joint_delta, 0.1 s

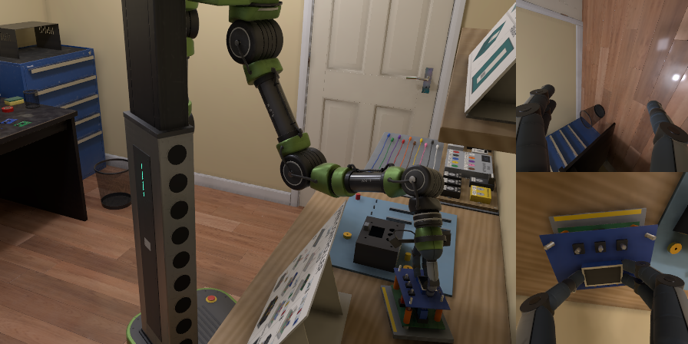R joints 81 27 82 -24 -78 -129, 149 -822 949, 12 -7 -99, 65 76 3, 49, tips 0 -32 145, 12 34 146, -12 34 146. L joints 81 -1 88 0 -83 -46, 217 647 767, 54 41 -74, -62 -40 -67, 126, tips 0 75 145, 12 -74 147, -12 -74 147. Torso joints 672. Base. Camera -723 -1295 1620, 56 72 -41, 80 -60 3

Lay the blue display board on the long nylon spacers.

R500495484498519508485t500531489i500476494m500472492 B500500500
